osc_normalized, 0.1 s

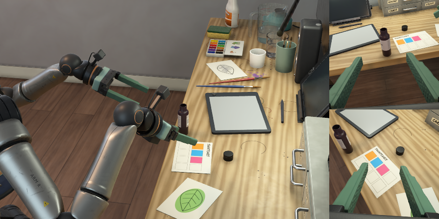R 468 -382 113, 79 7 -61, 4 -100 -7, 58. L 515 -134 108, 54 -77 -35, -83 -56 -4, 80. Camera -261 -1199 837, 55 67 -51, 77 -64 -1

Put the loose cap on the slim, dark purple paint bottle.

[0.093, -0.022, -0.048, -0.010, 0.036, -0.107, -0.44, 0.047, -0.079, -0.053, 0.003, 0.015, 0.003, -1.00]
